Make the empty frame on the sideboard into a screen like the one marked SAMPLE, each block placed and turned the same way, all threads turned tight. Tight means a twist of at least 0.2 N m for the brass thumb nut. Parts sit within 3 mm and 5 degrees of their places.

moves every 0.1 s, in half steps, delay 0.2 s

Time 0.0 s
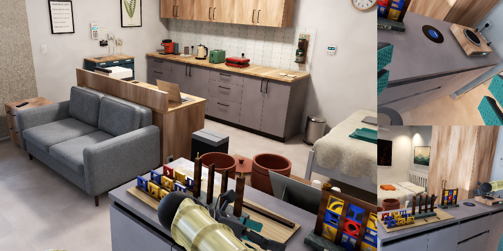C521 R551627399592538505518470406112e543586286

hold
R500498500
R500492500e500492500
R500482500e500482500
R499474502e500472500
R499466502e502464501
R500458500e500458500
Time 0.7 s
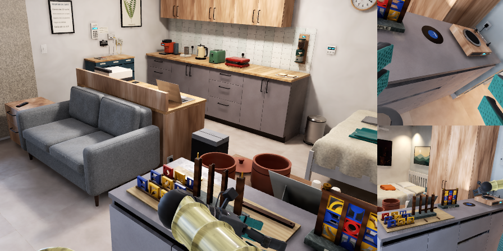C521 R551625399592538505518470406112e543584286

R500452500e498456499
R500446500e497456497
R499450502e498458499
R500458500e500460500
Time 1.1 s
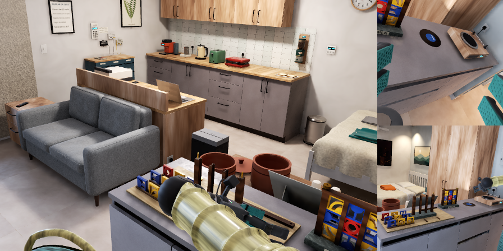C521 R551616399592538505518470406112e543576286

R500462500e500460500
R500458500e500458500
R497456500e500458500
R497460500e500458500
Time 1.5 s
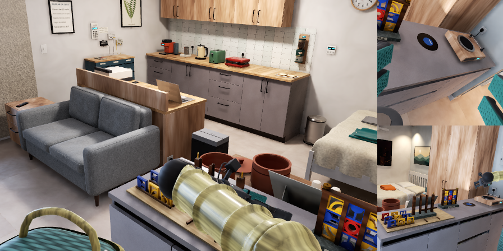C521 R551606399592538505518470406112e542567285

R500460500e500458500
R502458501e500458500
R500456500e500458500
R500460500e500458500
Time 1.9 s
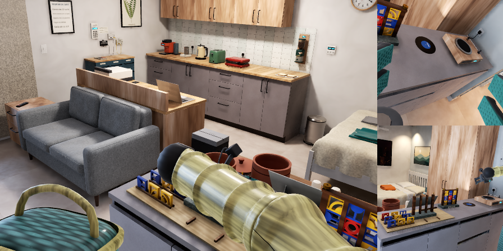C521 R551597399592538505518470406112e542558285

R500458500e500458500
R500460500e500458500
R499458502e500458500
R499456502e500458500
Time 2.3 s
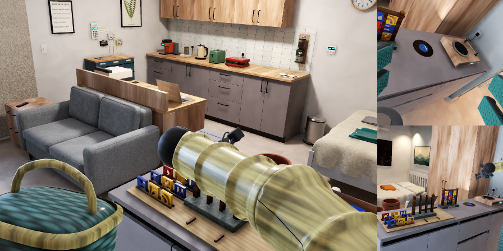C521 R551588399592538505518470406112e542548285

R499460502e500458500
R498462499e500460500
R500460500e500460500
R500460500e500460500
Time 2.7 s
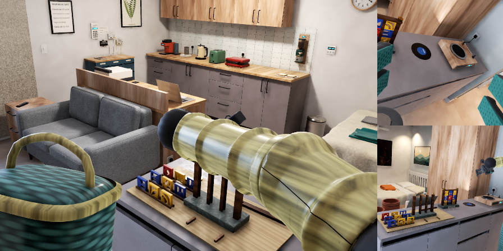C521 R551579399592538506518470406112e542539286

R500460500e500460500
R500458500e500460500
R500458500e500460500
R499460502e502460501
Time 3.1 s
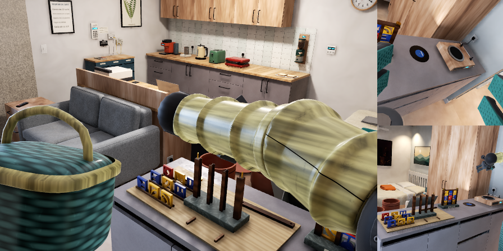C521 R551570399592538505518470406112e542531285

R499462502e502460501
R500464500e502460501
R500470500e503460503
R498480499e502472501
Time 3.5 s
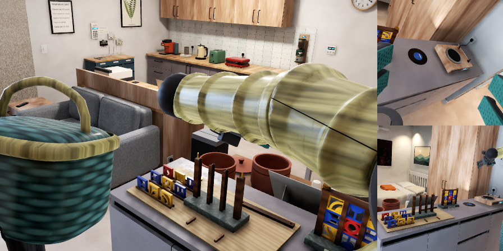C521 R551562399592538506518470406112e543522286

R500490500e500486500
hold
hold
hold
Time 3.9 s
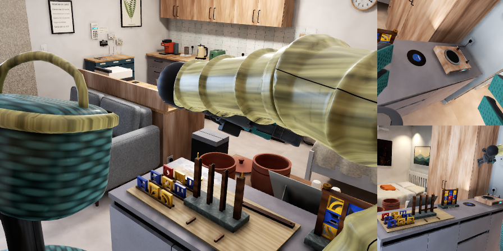C521 R551557399592538505518470406112e543516286

B500500501
B500500506
B500500513
R499500502 B500500520
R497500503 B500500527
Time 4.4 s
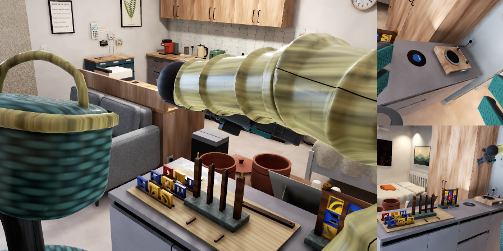C521 R550557400592538506519470407112e543516286

B500500534
B500500541
B500500548
R497500503 B500500553
